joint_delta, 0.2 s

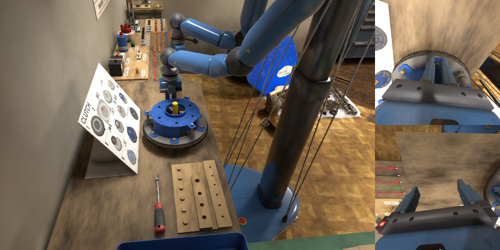R joints 22 -2 108 0 -106 -34, 395 -343 166, 0 0 -100, -20 98 0, 94. L joints -42 25 59 -1 -85 138, 446 -116 93, 0 2 -100, -99 -10 0, 18. Torso joints 836. Base. Camera 476 855 742, -9 -78 -63, -99 10 1

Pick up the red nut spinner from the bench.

R500500501500500500500 L500488586500427499500 B500500500
